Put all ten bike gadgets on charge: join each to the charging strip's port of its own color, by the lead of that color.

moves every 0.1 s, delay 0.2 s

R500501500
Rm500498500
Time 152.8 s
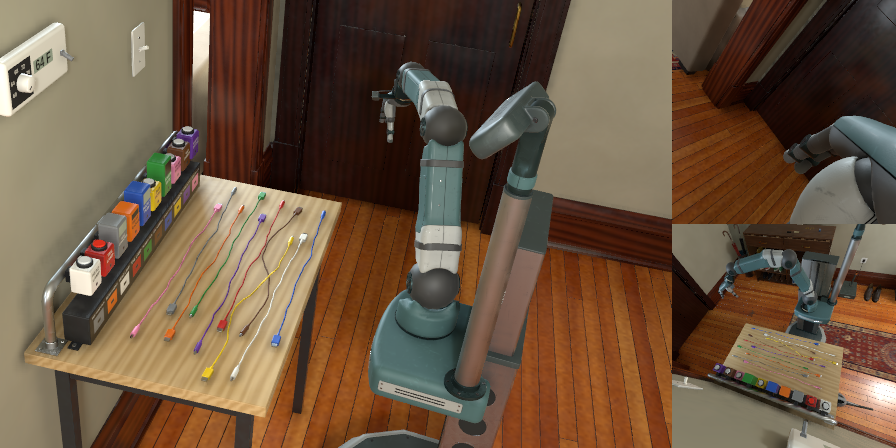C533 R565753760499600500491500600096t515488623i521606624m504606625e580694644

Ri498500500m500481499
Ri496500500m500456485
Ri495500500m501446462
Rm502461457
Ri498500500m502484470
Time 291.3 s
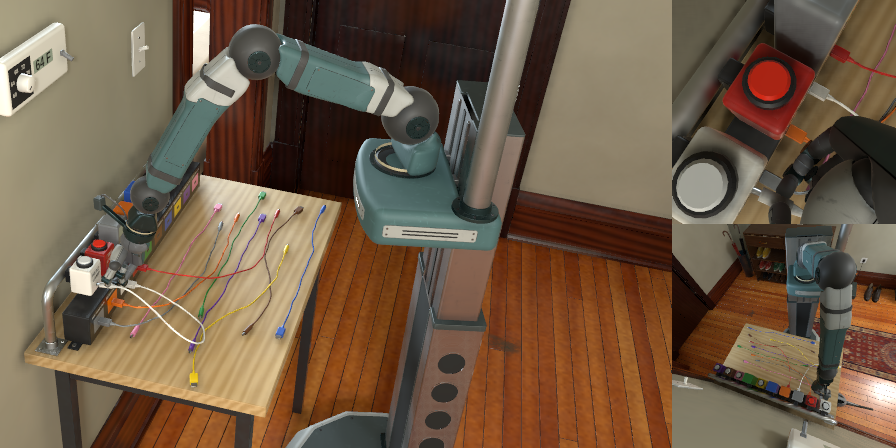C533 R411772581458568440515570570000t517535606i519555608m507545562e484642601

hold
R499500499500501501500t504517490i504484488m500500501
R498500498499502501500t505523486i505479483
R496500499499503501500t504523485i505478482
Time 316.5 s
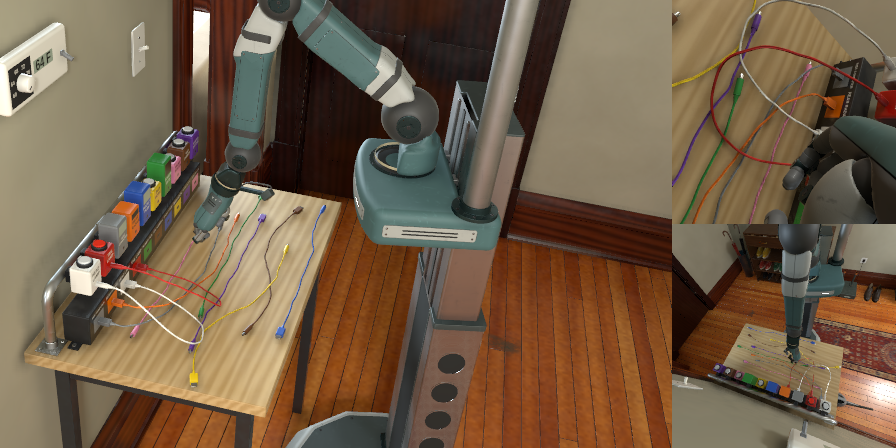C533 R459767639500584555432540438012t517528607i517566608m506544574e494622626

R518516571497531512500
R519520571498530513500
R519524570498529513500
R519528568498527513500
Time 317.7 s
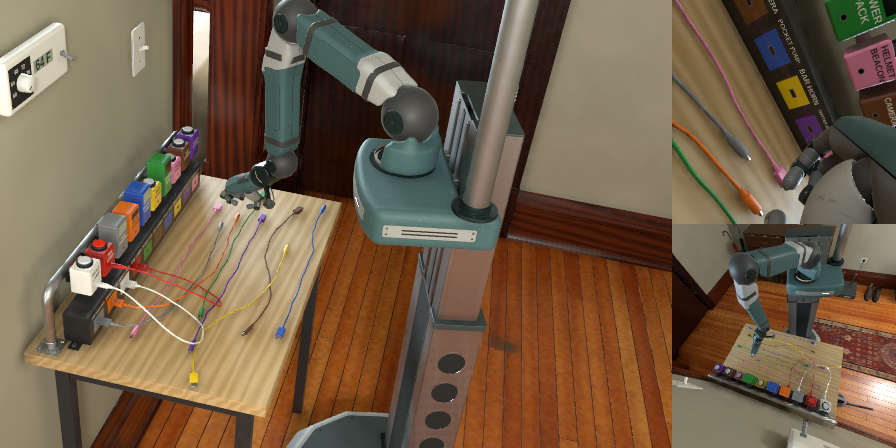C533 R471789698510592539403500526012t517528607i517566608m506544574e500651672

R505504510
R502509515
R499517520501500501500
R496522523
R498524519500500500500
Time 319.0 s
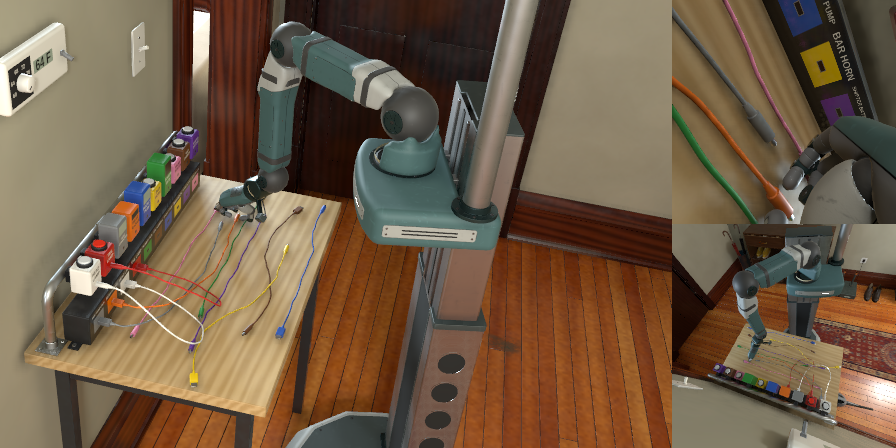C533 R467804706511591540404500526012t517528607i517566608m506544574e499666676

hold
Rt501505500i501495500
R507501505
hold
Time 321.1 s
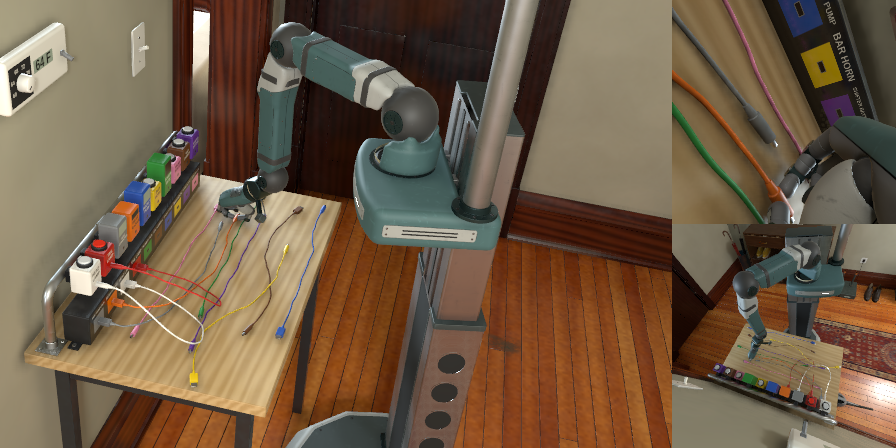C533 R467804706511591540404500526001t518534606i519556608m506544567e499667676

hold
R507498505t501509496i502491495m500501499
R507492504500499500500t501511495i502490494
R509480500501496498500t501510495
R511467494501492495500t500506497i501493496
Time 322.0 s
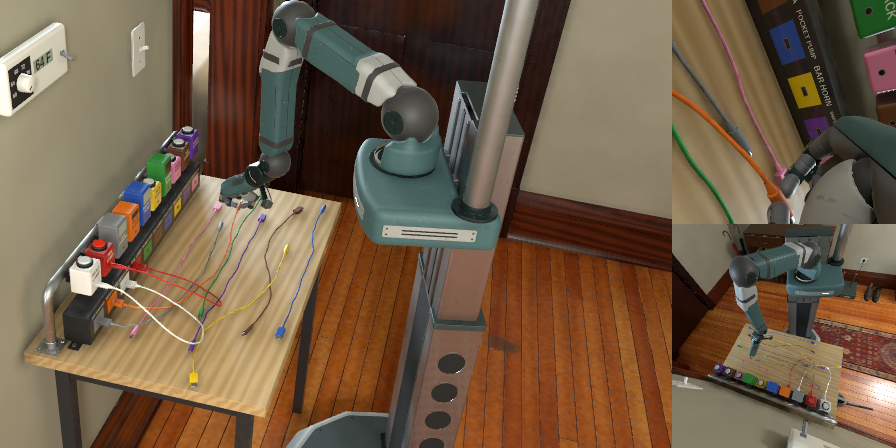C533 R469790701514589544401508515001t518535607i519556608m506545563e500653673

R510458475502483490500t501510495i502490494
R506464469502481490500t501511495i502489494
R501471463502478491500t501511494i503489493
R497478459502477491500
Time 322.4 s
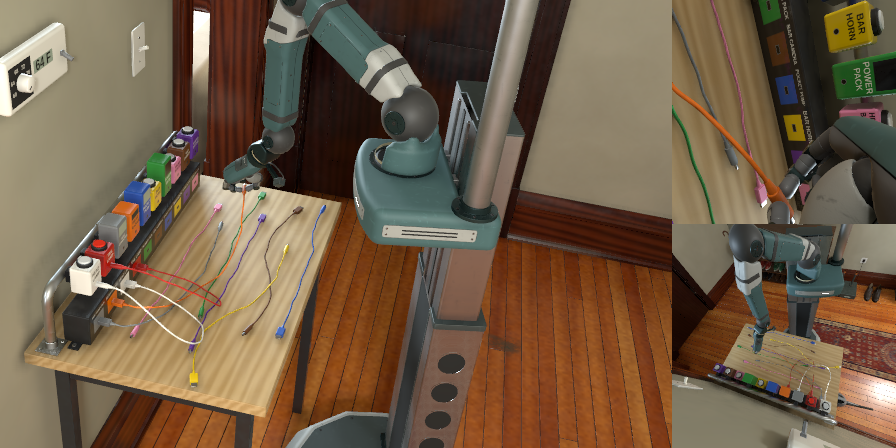C533 R472771690515585551402521494001t518535607i519556608m506545563e503633664

R495483456502476492500
R493485454502475492500
R491486454503474493500
R490487454503474493500
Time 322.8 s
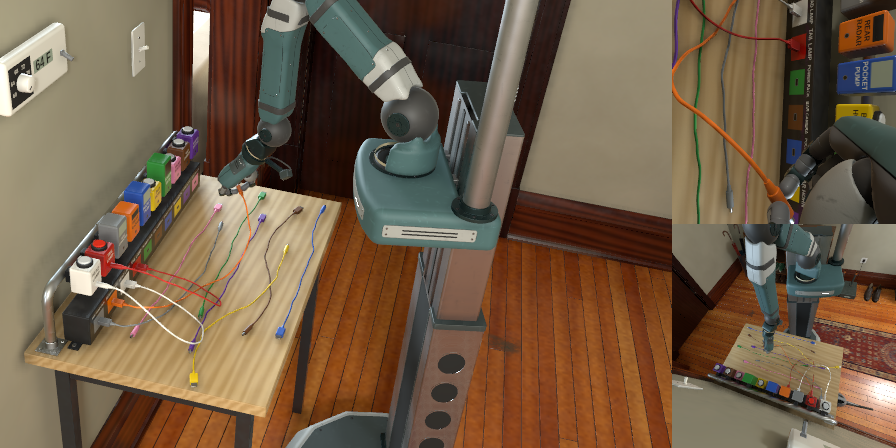C533 R469762671507581559413534465001t518535607i519556608m506545563e503621650

R487489454503474493500
R482491455503473493500
R474496459503474493500
R466502464504476494500
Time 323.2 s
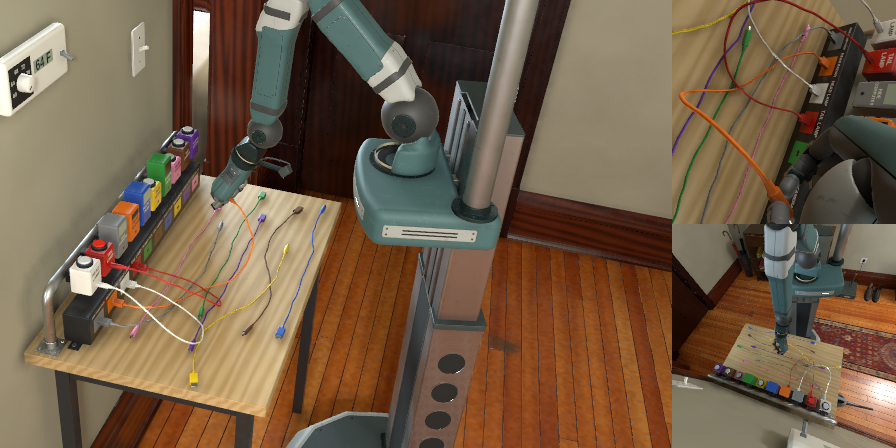C533 R464756652493577563435544438001t518535607i519556608m506545563e503614636

R460509470504478494500
R458516475504480494500
R459522480504482495500
R462528485503484495500
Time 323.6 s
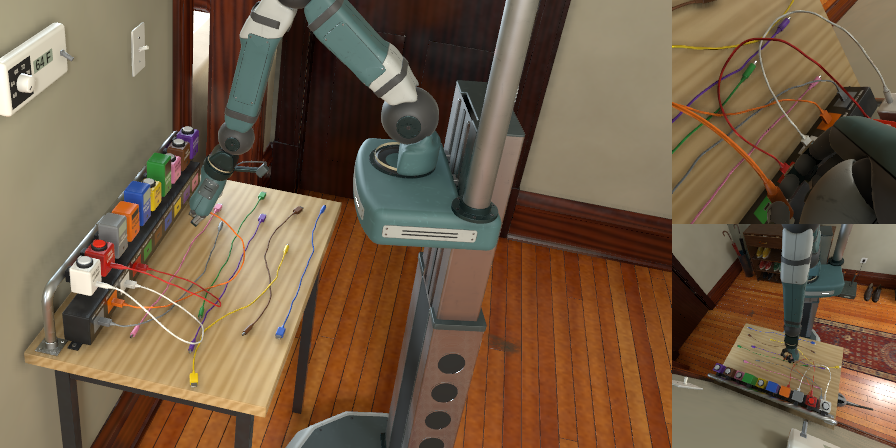C533 R452757639480575563460553425001t518535607i519556608m506545563e500616625

R465529492503488496500
R468525498502493498500
R474517501501497500500
R480510503500499500500
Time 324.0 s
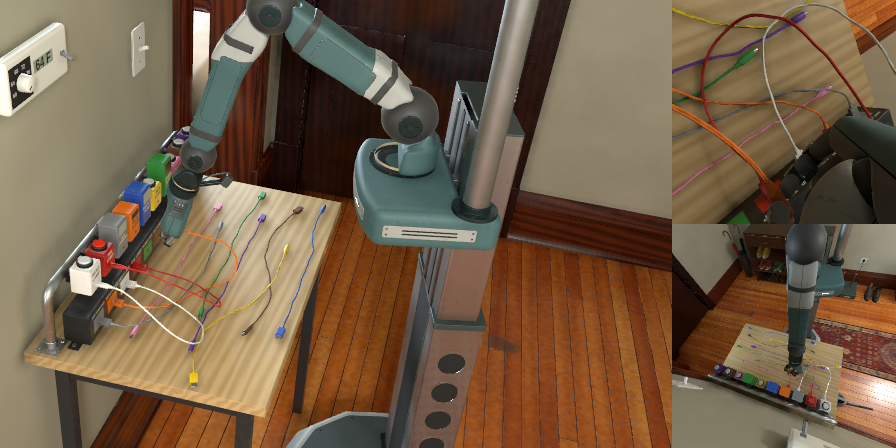C533 R435767632471573562482559421001t518535607i519556608m506545563e490628621

R487505502
Rt500508496i502492495m500500499
Rt500505498i501494497
hold
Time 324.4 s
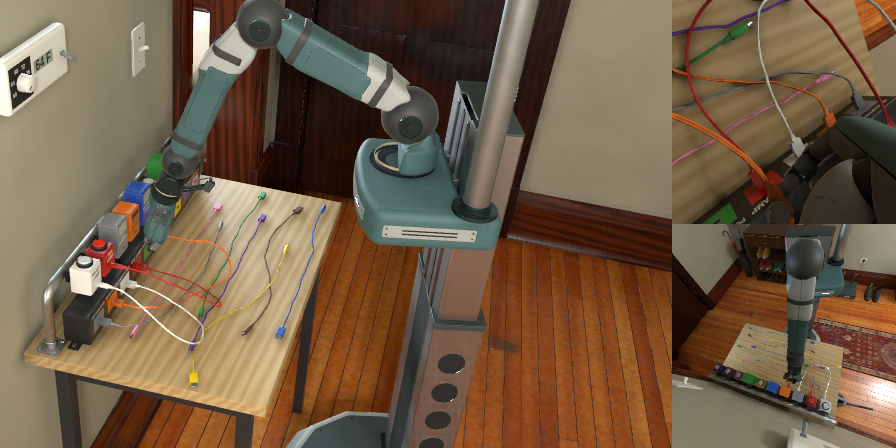C533 R425772633471573561484560421001t518535607i519556608m506545563e485635621

R502500501
Ri501494496
hold
R501500502
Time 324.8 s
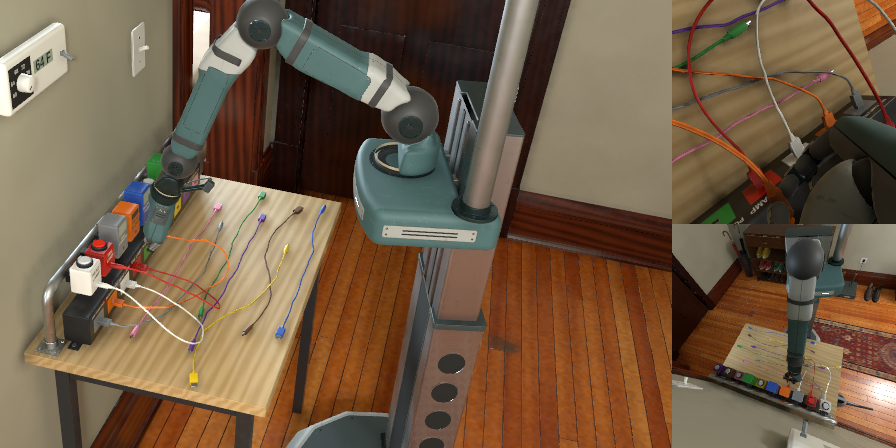C533 R425772633470573561484560421001t518535607i518556609m506545562e485635621

hold
hold
hold
R500501499499501499500
R498501498499502498500
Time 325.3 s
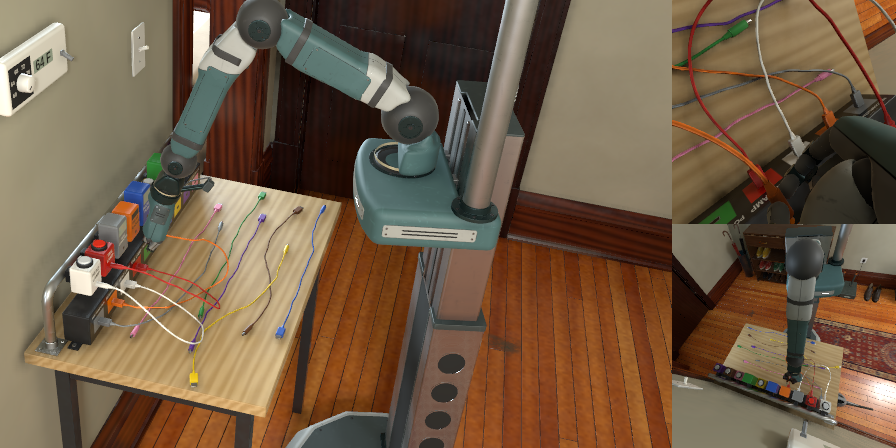C533 R425772633470573562484560421001t518534607i519556608m506545562e485635621

R496501497498503498500
R496500497499503498500
hold
hold
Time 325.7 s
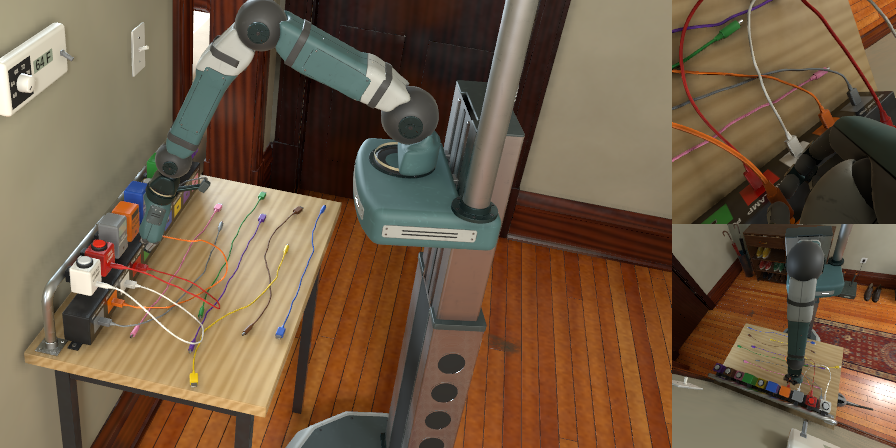C533 R424772632474575561483559421001t518534607i519556608m506545562e485636621

R502500501500500500500
hold
R500501501
R497501501
R494501502500501501500
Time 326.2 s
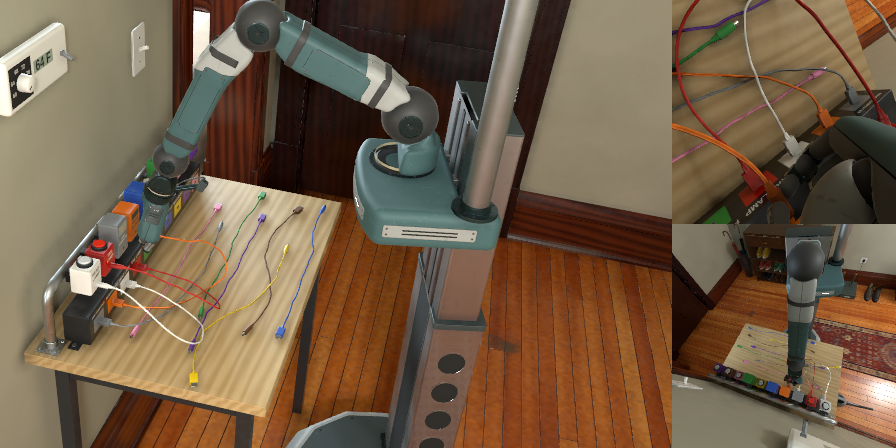C533 R423772632476575561483559421001t518534607i519556608m506545562e485637621

R493500502
R493500502
R495501502
R496501502
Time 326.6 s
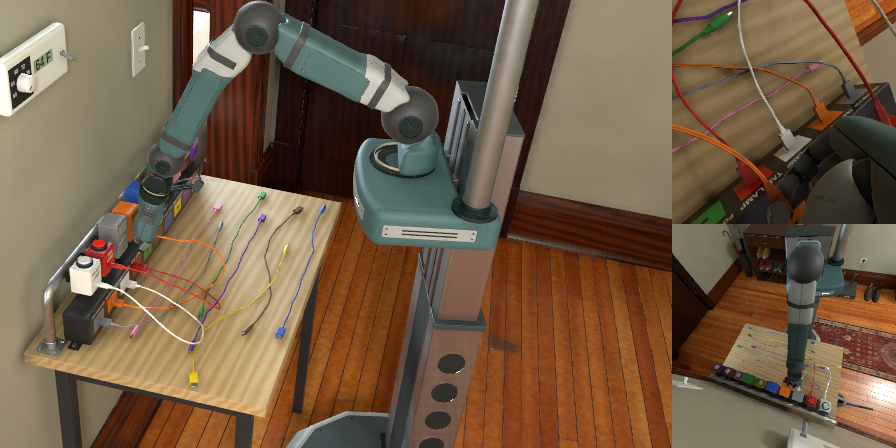C533 R420772632476575561482559421001t518534607i519556608m506545562e484638621

R497500502t499506497i501493496m500500501
Rt499507496
Rt499509496i502491495
Rt499510495i502490494
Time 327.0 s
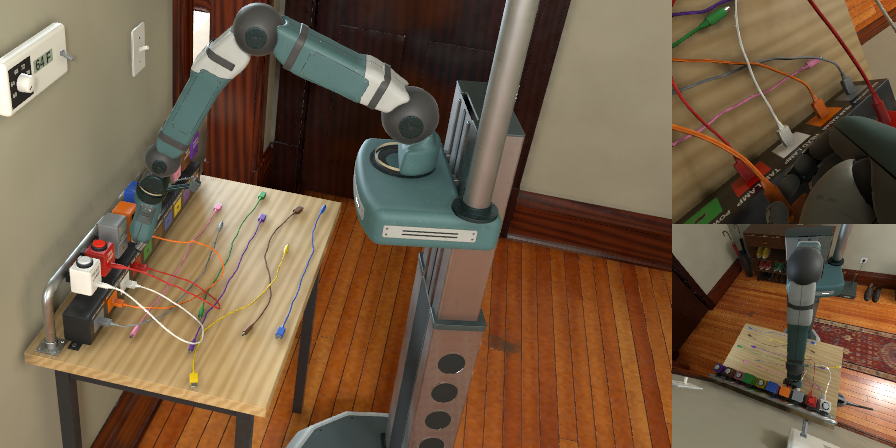C533 R419773632476575561482559421001t518534607i519555608m506545563e483639621

R499500501t500511494i503489493
R498500501i502489493
R496500501
hold
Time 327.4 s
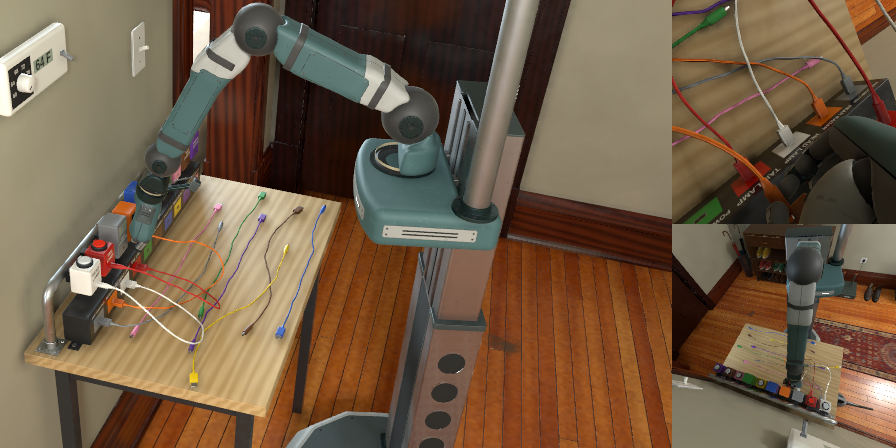C533 R419773632476575561482559421001t518534607i519555608m506545563e483639621

hold
hold
R499500501500498501500
R498499501501497502500t499518489i500486490
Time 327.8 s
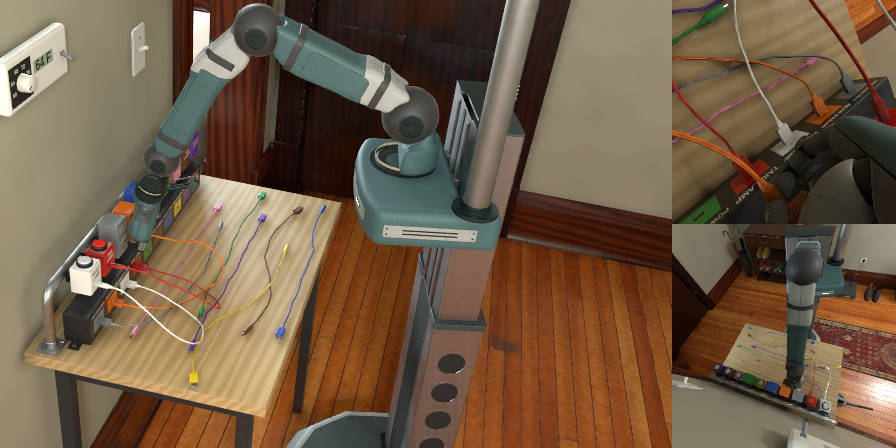C533 R418773633476575561482559421000t519534607i522554607m506545563e483639621

R496499501501496502500t501525483i502480484
R494499501501496502500
R492499502t501526482i504478482
R490498503
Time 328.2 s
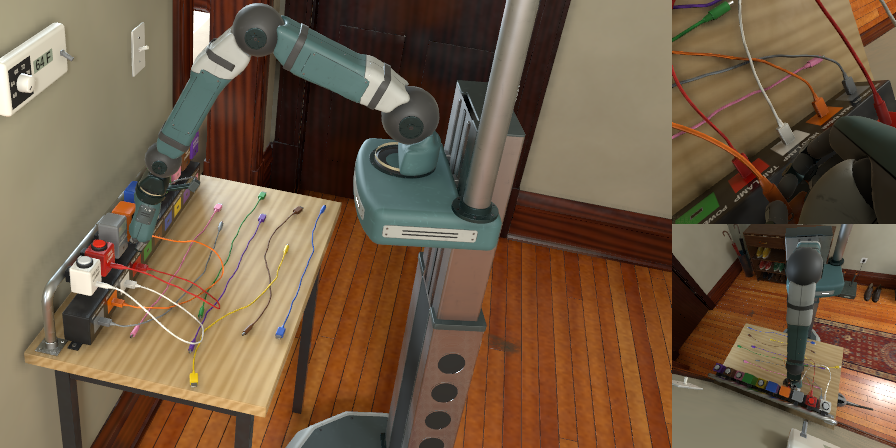C533 R418773632472574561484560421000t519535607i519555608m506545563e483639621

R489497504
R489497504
Rt499524482i505478483
hold
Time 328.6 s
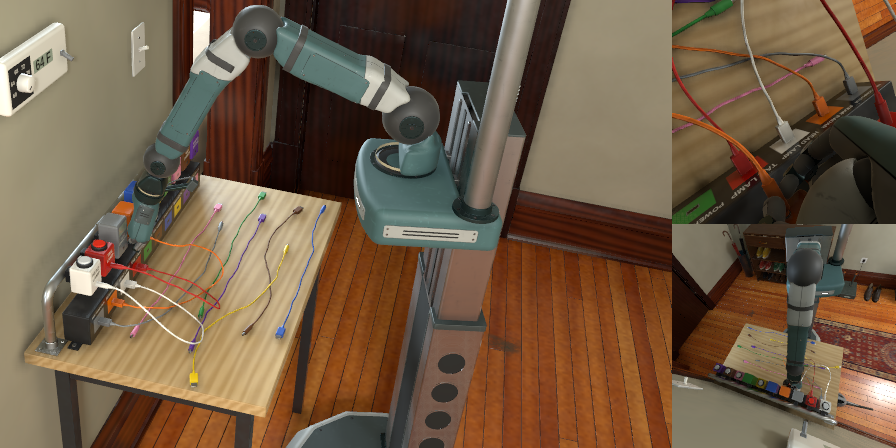C533 R417773633471573561486560421000t522536607i519555608m506545563e483640621

hold
hold
R494498503
R497498502
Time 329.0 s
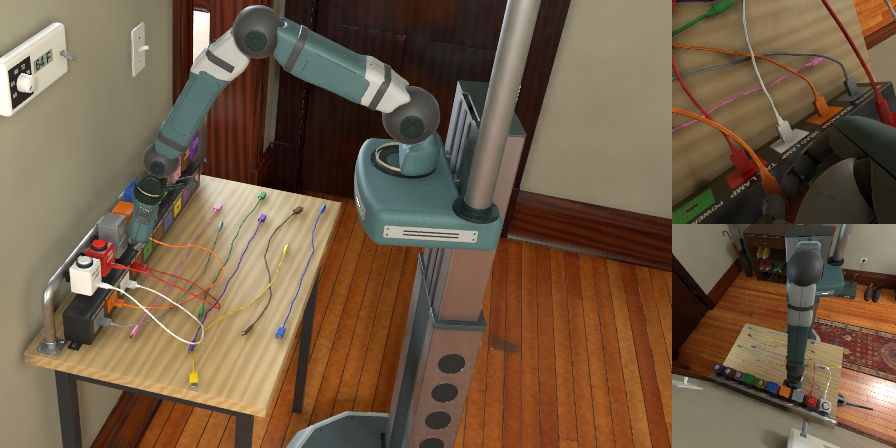C533 R417773633470573561486560421000t523537607i519555608m506545563e483640621

R500498502
R503498501
hold
R502498501
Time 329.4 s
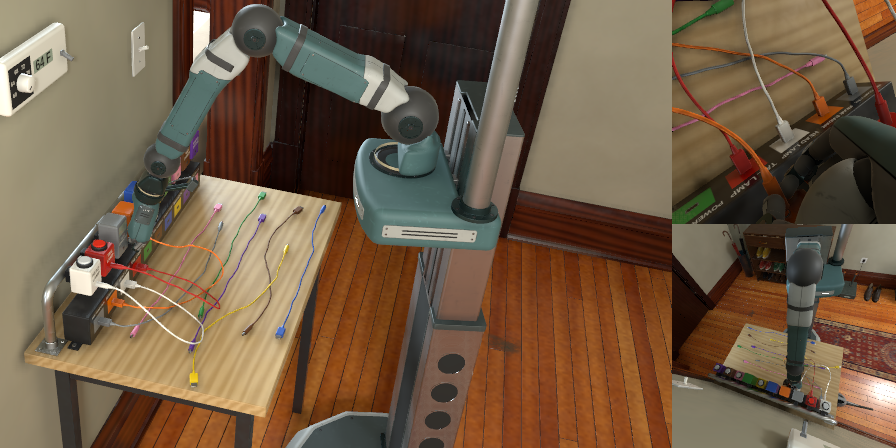C533 R417773633470573561486560421000t523537607i519555608m506545563e483640621

hold
hold
hold
hold
hold
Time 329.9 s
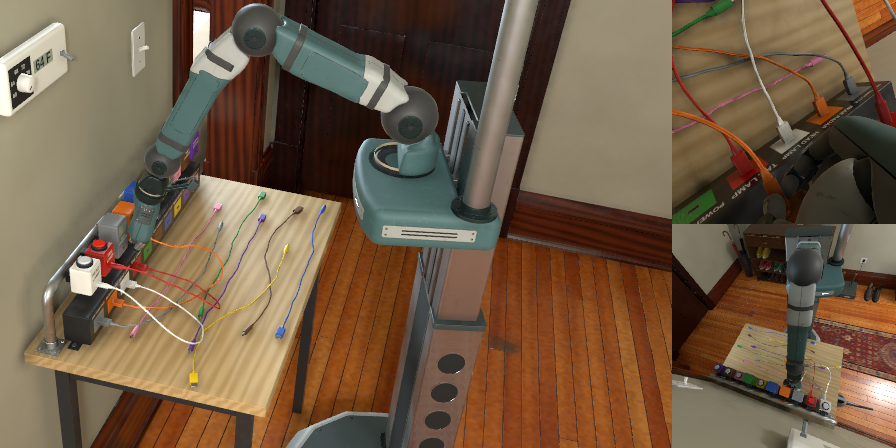C533 R417773633471573561485560421000t523537607i519555609m506545563e483639621

Rt499516490i504484489
Rt500504498i501496498
Rt500498500i500501500
Rt500496500i500503500
R501500501500500500500t499493500i499507500m500500501
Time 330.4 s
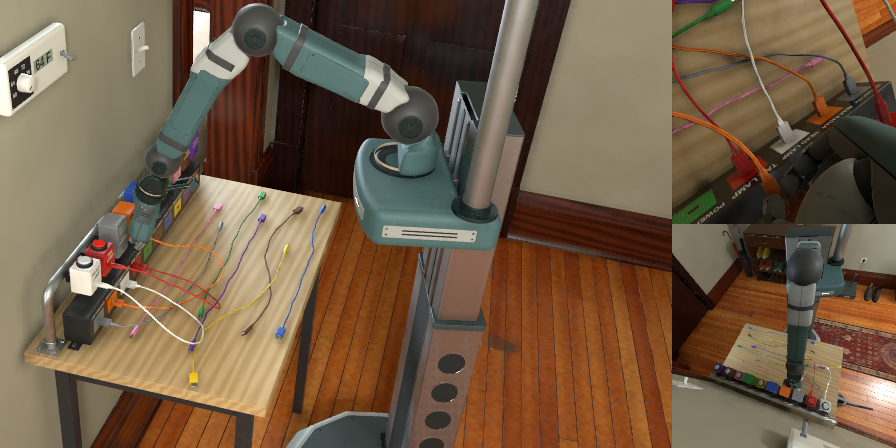C533 R417772633471573561485560421000t523537607i518556609m506545563e483639621

Rt497493501i499507499m500499505
Rt496498500i499504499m500499508
Rt496501499i500500499m500500507
Rm500500505
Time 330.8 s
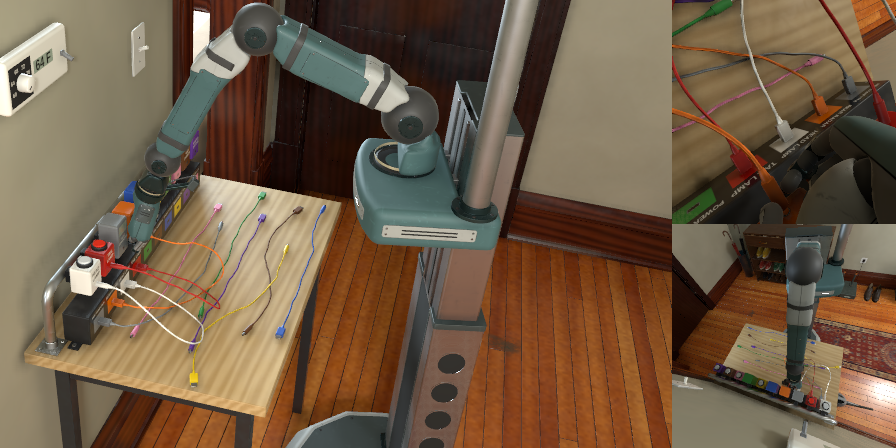C533 R417772633471573561485560421009t521530607i518563608m506544566e483639621

Rm500500506
Rm500501507
R502502501m500502507
R503503501
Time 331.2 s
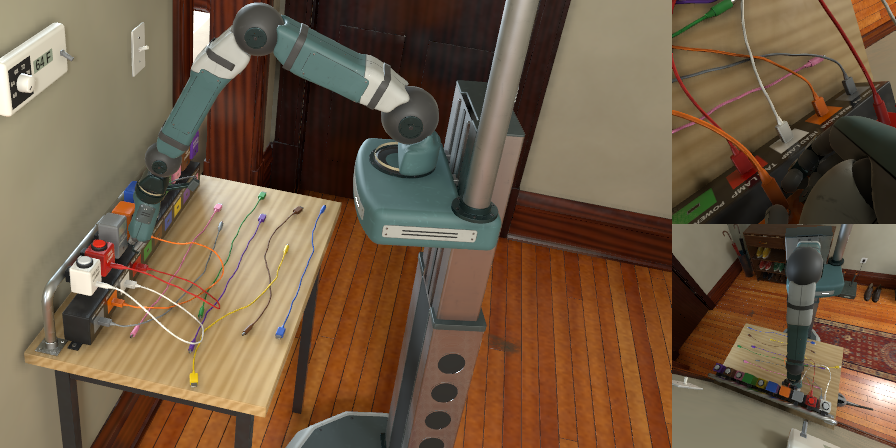C533 R417772633470573561485560421007t518531606i518563608m506543573e483639621

R505503501
R508502501m500501502
R508501502m500500499
R507501502m500498497
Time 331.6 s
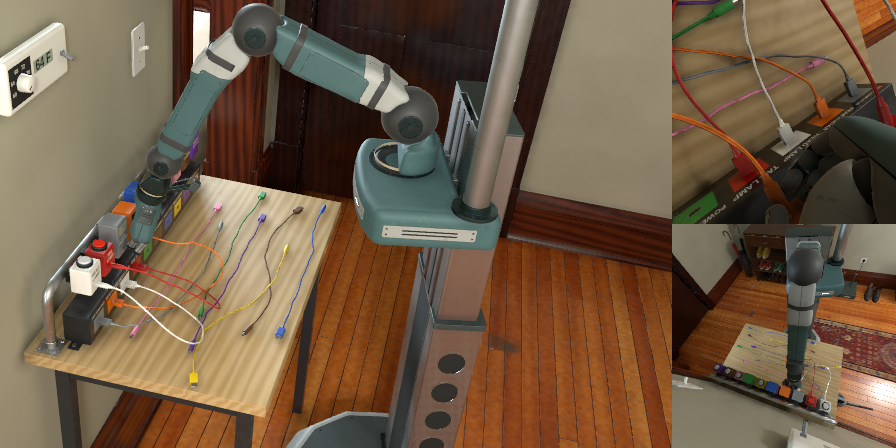C533 R418773632470573561485560421007t518531606i518563608m506544579e483639621

Rm500498496
Rm500499498
Rm500500498
hold
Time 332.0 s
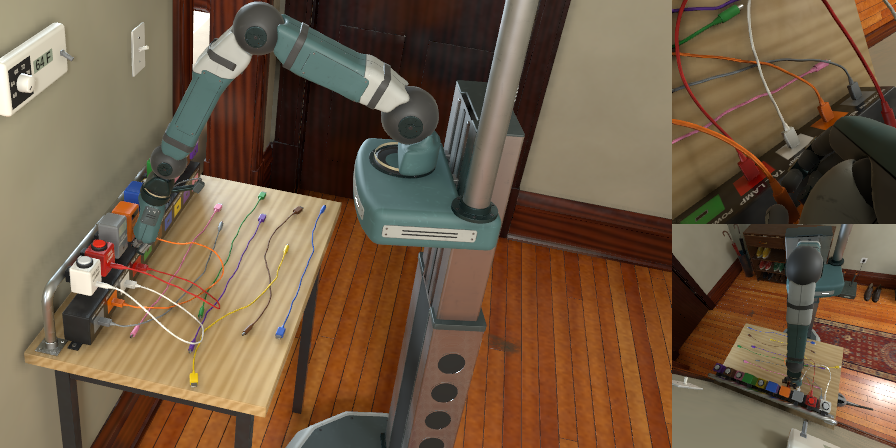C533 R420773633471573561485560421006t518531606i518562608m506543576e484638621

Rt500505500i501495500
hold
R502499501i501495500
Rt500498500i500499500
Rt500501498i500496497m500500498
Rt500506496i501493495m500500497
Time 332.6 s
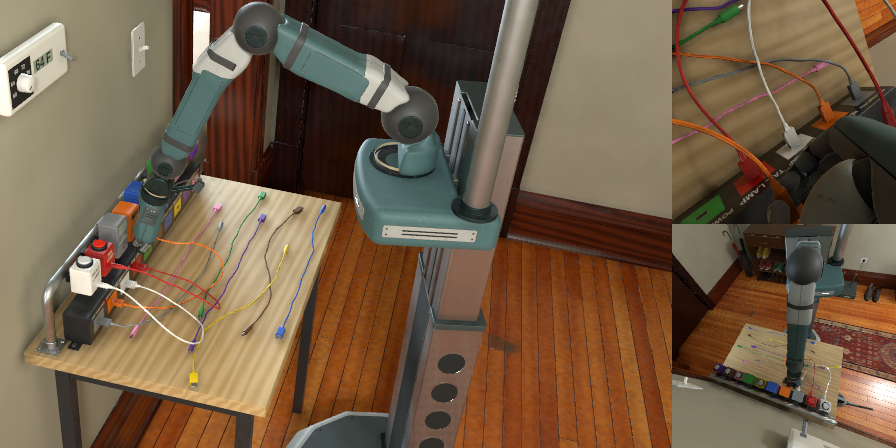C533 R420773633471573561485560421001t518535606i519558608m506543575e484638621

Rt501509495i502491495m500500497
Rm500500497
Rt501509496i501491496m500500497
Rm500500497
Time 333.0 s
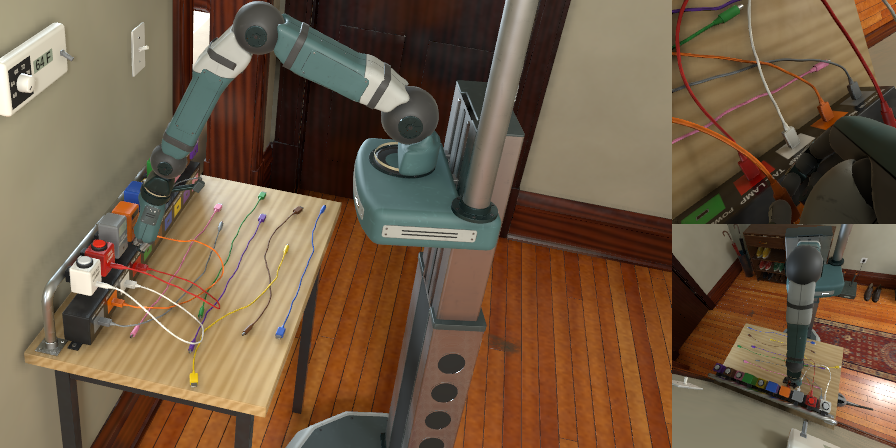C533 R420773633471573561485560421000t518535605i519556607m506543572e484638621

Rt501509496m500500497
Rm500500497
hold
Rt502513493i503487492m500500497
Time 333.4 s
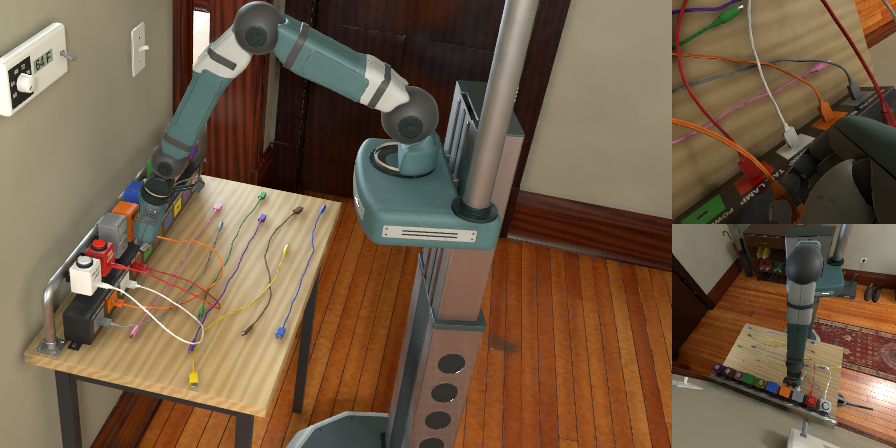C533 R420773633471573561485560421000t518536605i519556607m506543568e484638621

R501499501t503521488i505481487m500501498
R500497502t503522486i505479485m500501498
R498497502t503523485
R496497502i505478484m500501499
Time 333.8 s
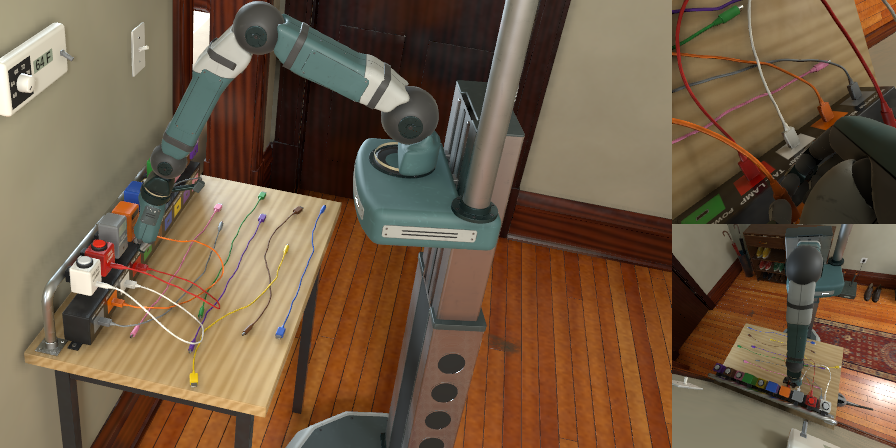C533 R420773633471573561485560421000t518536605i519556607m507544565e484638621

R494498502500501501500m500501499
R492498503t503521486
R492498503
R491498502
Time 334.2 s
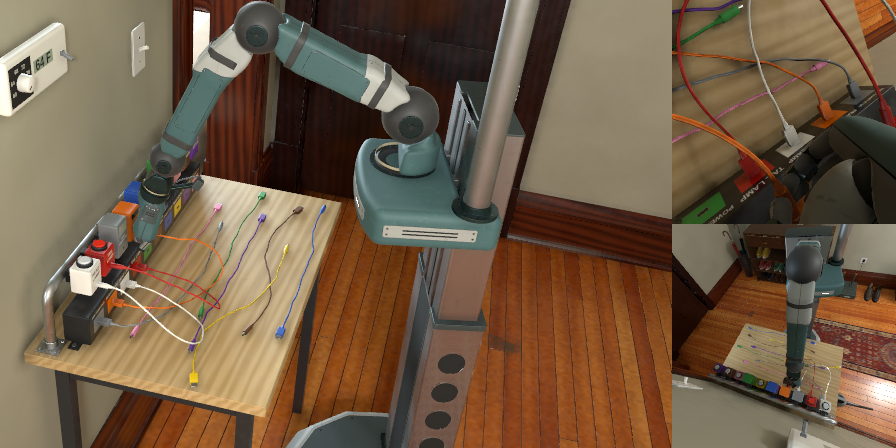C533 R420772633471573561485560421000t518538605i519556608m506545563e484638622

hold
R493498502
hold
hold
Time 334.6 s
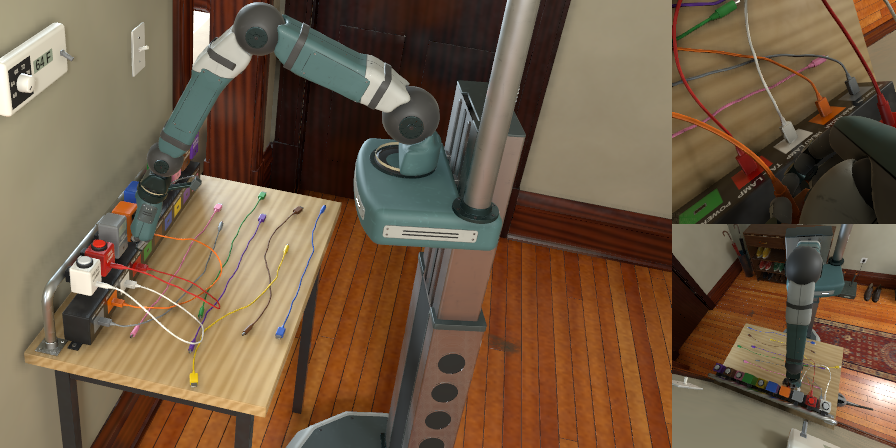C533 R418772634471573562485560421000t519538605i519556608m506545563e483639622

R499498501
R502498500
R502498500
R502498500
hold
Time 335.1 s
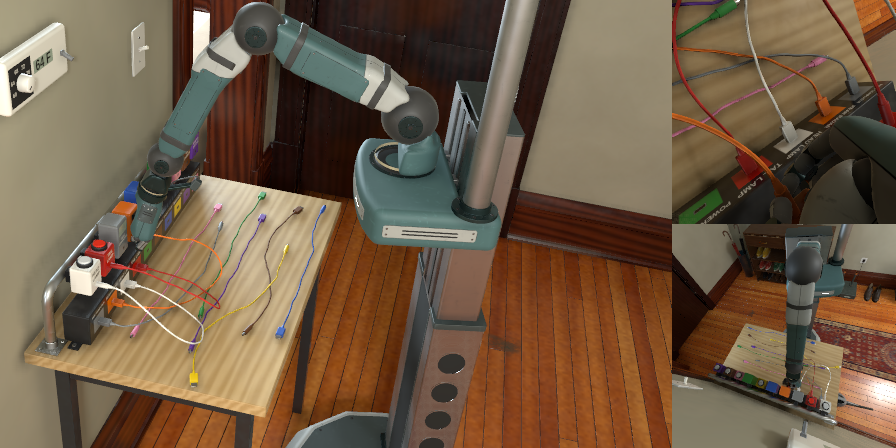C533 R418772634471573562484560421000t518538605i519556608m506545563e484638622

hold
Rt501512494i502487493
Rt501500500i500499500
Rt500498500i499502500
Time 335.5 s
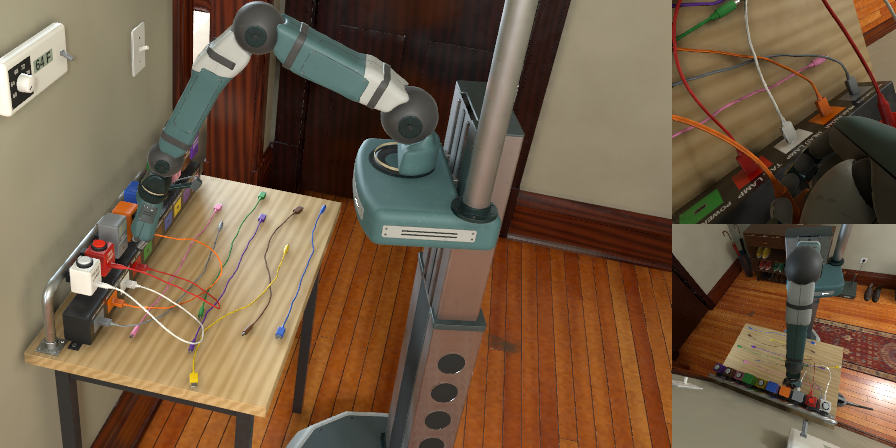C533 R418772634471573562484560421000t518538605i519556608m506545563e484638622

Rt500496500i499503499
Rt500491500i499508499m500499503
Rt500491501i499508499m500499507
Rt500496501i499505500m500498507
